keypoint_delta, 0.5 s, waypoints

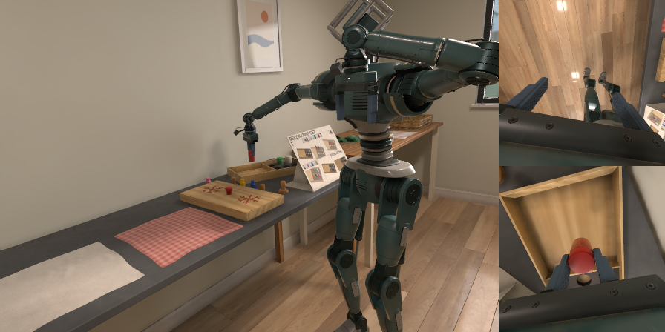R -16 402 1877, 0 100 1, -41 -1 91, 39. L 287 114 908, 0 100 0, -42 0 91, 110. Base. Camera 1336, -2 25 97, 100 8 0

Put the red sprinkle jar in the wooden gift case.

R601507593499500504503501496 L500500500 B500500500
